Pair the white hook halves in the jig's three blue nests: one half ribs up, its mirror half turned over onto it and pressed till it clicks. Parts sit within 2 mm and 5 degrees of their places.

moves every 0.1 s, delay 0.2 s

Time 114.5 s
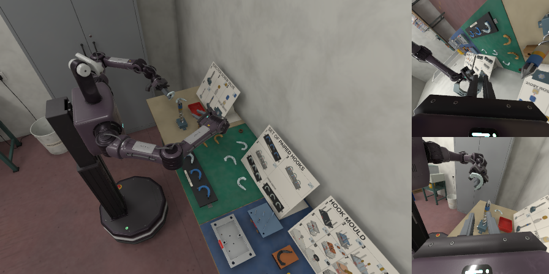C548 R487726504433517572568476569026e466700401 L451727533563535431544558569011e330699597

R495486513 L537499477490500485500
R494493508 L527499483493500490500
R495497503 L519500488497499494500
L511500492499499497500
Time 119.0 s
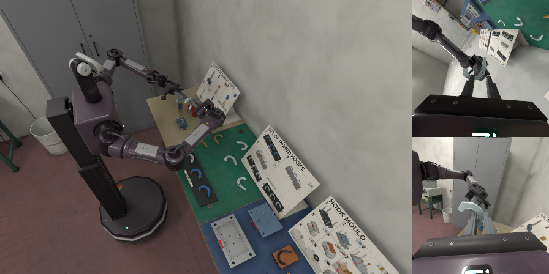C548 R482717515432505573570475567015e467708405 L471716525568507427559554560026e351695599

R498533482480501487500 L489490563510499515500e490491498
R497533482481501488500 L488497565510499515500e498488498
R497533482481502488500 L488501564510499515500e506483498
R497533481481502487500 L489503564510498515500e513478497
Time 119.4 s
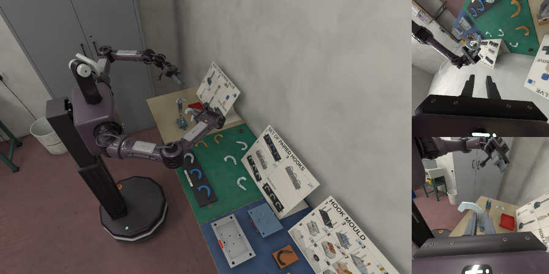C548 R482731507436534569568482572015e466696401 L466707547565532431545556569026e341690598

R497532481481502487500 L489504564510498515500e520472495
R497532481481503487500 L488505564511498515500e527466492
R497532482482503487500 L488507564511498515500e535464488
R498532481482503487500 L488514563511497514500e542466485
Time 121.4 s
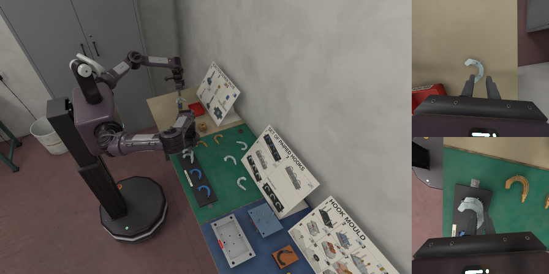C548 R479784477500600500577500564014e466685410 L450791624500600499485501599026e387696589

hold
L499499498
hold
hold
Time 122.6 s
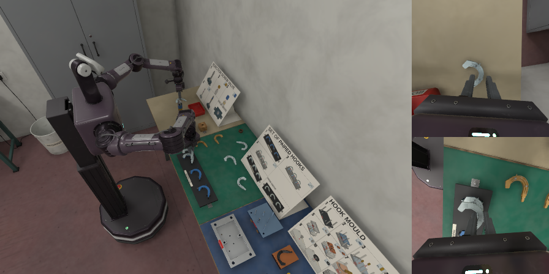C548 R479784477500600500577500564014e466684410 L449795624500600500485500599026e388699589

R500518499 L499499498
R500517499
R499514499
R499510499
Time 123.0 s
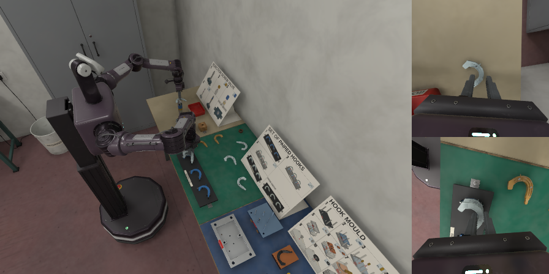C548 R479790477499600500576501565014e467687411 L449794624500600500485500599026e388699589

R499507499
R500506499
R500506499
R500508499
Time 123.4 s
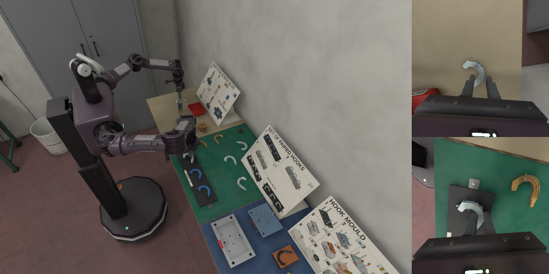C548 R479795477499600500576500565014e467690412 L449794624500600500485500599026e388699589

R500509499
R500507498
R500503498
R500500498
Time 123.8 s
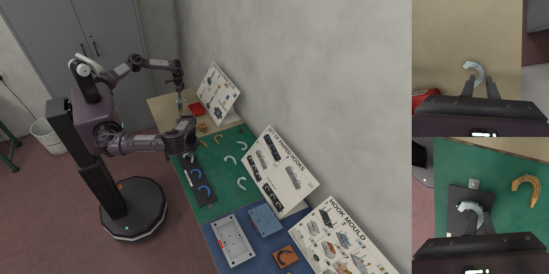C548 R479795477499600500576501565014e468690413 L449794624500600500485500599026e388699589

R500499498
hold
hold
R499499498500500499512 L499504499
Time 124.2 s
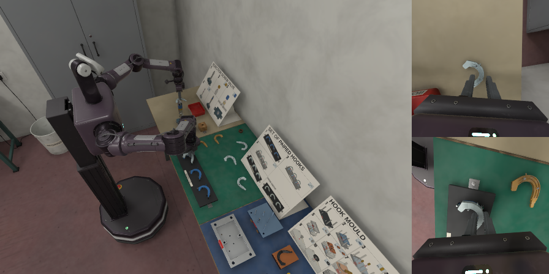C548 R479795477499600500576501565014e467690412 L449795624500600500485500599026e388699589

L500511500501501500500
R500499499 L500514500
L499512499
L498506498
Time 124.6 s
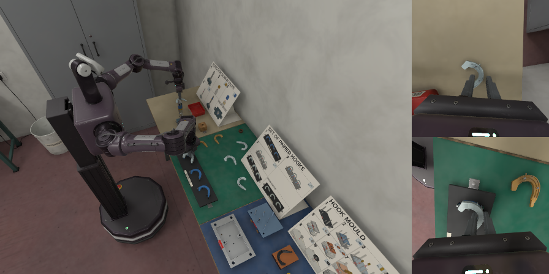C548 R479795477500600500576500565014e467690412 L450797625500600500486500599026e389700588

hold
hold
L499499498500500500474
hold
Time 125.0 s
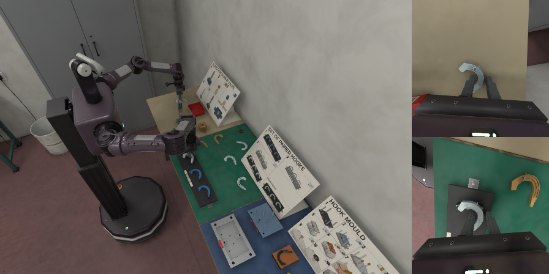C548 R479795477500600500576500565026e467690412 L450801625500600500486500599026e389702588

hold
hold
hold
hold
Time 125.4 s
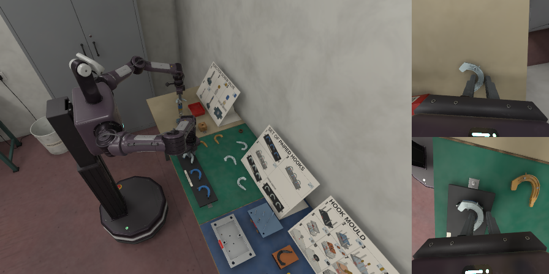C548 R479795477500600500576500565026e467690412 L450801625500600500486500599015e390702588

hold
hold
R499494499 L498486499
R499488499 L497472498500501500500
R500483498 L492459495500503500500
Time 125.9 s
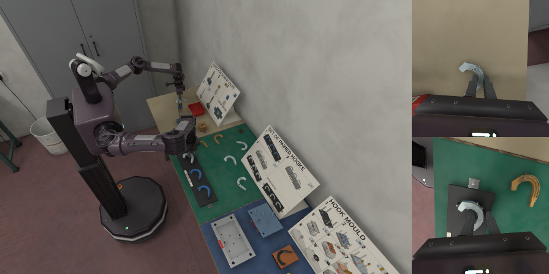C548 R479794477500600500576500565026e467690412 L450800625500600500486500599014e390702588

R502481497 L484451492500505500500
R507478494 L475448489500507500500e469469511
R513478490 L469450485500508501500
R519479487 L464454479499508501500
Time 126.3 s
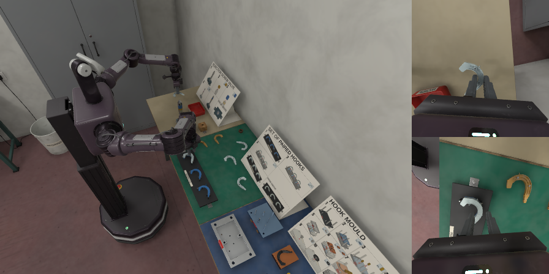C548 R480787476500600500576500565026e467687410 L445782623501600501492499600014e381693592

R523482485 L464459473499507501500e459484506
R524484485 L471467462500507501500e467484502
R523486485 L480474450500508501500e479483498
R519490487 L490481443499508501500e491484496
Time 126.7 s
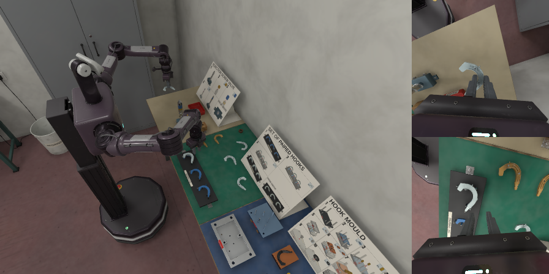C548 R489778471500600500576500565026e465683406 L431762613501600501503499600014e361683596

R514493490 L497488440499507501500e502488496
R509495494 L503493438499507501500e512483493
R503497497 L507496438499508500500e520482491
R500499498 L509498438499508500500e526485490
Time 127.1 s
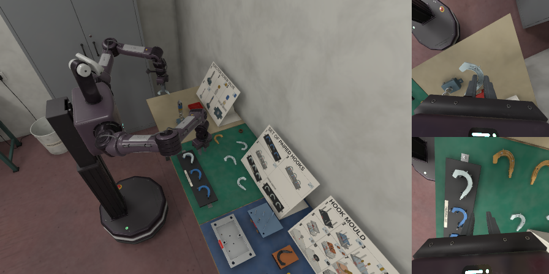C548 R497774466500600500576500565026e464680404 L428755588500600501515499599014e354677595

L510500438499508500500e532487488
L511501438499508500500e536488486
L511500437499507500500e539489483
L511500437499507500500e541490479
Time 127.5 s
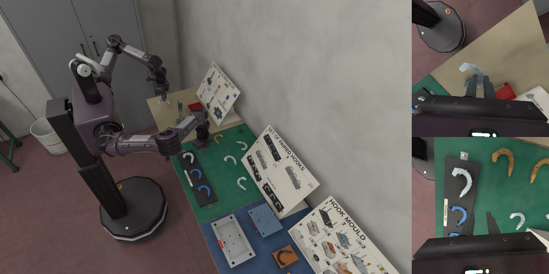C548 R498774466500600500576500565026e464680404 L432754562500600501527499596014e364669591

L511500438499508500500e542492475
L510500438499508500500e542493472
L510500439499508500500e542495468
R499499500 L510502439499508500500e541497464
